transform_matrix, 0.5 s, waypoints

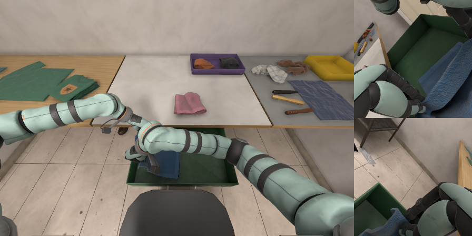R 295 150 845, -1 -6 -100, 1 100 -6, 2, tips 12 25 104, 18 39 104, 3 41 107. L 421 150 844, 0 0 -100, 2 100 0, 0, tips 14 -32 105, 18 -43 106, 4 -41 105. Base. Head 0 45. Camera 156 2 1328, 58 0 -81, 0 -100 0
right matrix: -1.000 0.013 -0.006 0.295 0.013 0.998 -0.058 0.150 0.005 -0.058 -0.998 0.845; gripper: 0.002; thumb: 0.012 0.025 0.104; index: 0.018 0.039 0.104; middle: 0.003 0.041 0.107
left matrix: -1.000 0.021 0.000 0.421 0.021 1.000 -0.004 0.150 0.000 -0.004 -1.000 0.844; gripper: 0.000; thumb: 0.014 -0.032 0.105; index: 0.018 -0.043 0.106; middle: 0.004 -0.041 0.105
base: 0.000 0.000 0.000
head: -0.001 0.787

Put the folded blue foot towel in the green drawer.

right matrix: -1.000 0.013 -0.006 0.295 0.014 0.999 -0.045 0.188 0.005 -0.046 -0.999 0.814; gripper: 0.000; thumb: 0.018 0.067 0.080; index: 0.014 0.013 0.087; middle: 0.005 0.024 0.096
left matrix: -1.000 0.030 -0.001 0.422 0.030 1.000 0.006 0.185 0.001 0.006 -1.000 0.813; thumb: 0.019 -0.075 0.077; index: 0.014 -0.015 0.088; middle: 0.004 -0.028 0.097
head: -0.002 0.788
